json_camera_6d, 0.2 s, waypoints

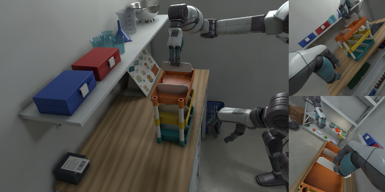R 165 -175 1141, 7 85 52, -37 51 -78, 0, tips 21 48 153, 34 66 154, 9 67 154. L 290 148 823, -11 76 64, 78 47 -42, 20, tips 22 -38 153, 34 -78 154, 9 -78 154. Base. Camera 883, -12 -82 -55
{"right": {"position": [0.165, -0.175, 1.141], "rotation": [0.926, 0.134, -0.353, -0.370, 0.506, -0.779], "gripper": 0.000, "thumb": [0.021, 0.048, 0.153], "index": [0.034, 0.066, 0.154], "middle": [0.009, 0.067, 0.154]}, "left": {"position": [0.290, 0.148, 0.823], "rotation": [0.616, -0.454, 0.644, 0.779, 0.469, -0.416], "gripper": 0.020, "thumb": [0.022, -0.038, 0.153], "index": [0.034, -0.078, 0.154], "middle": [0.009, -0.078, 0.154]}, "base": [0.000, 0.000, 0.000]}

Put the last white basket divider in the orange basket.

{"right": {"position": [0.164, -0.157, 1.134], "rotation": [0.942, 0.116, -0.316, -0.330, 0.505, -0.797], "gripper": 0.000, "thumb": [0.023, 0.064, 0.146], "index": [0.032, 0.057, 0.151], "middle": [0.008, 0.058, 0.150]}, "left": {"position": [0.291, 0.147, 0.823], "rotation": [0.616, -0.454, 0.643, 0.779, 0.470, -0.415], "gripper": 0.021, "thumb": [0.022, -0.038, 0.153], "index": [0.034, -0.078, 0.154], "middle": [0.009, -0.078, 0.154]}, "base": [0.000, 0.000, 0.000]}
